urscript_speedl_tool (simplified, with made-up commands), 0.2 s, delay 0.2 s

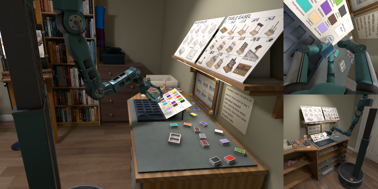R 119 405 1106, 77 63 -8, 28 -45 -84, 33, tips 0 -22 152, 25 15 152, -21 12 154. Base. Camera 1361, 1 32 95, 100 -3 0

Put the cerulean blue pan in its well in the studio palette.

speedl(in_tool([0.099, -0.242, 0.044, 0.36, -0.08, -0.19]), a=5)
rq_move(223)
set_thumb([0.000, 0.000, 0.000])
set_index([0.000, 0.000, 0.000])
set_middle([0.000, 0.000, 0.000])
set_base([0.000, 0.000, 0.00])
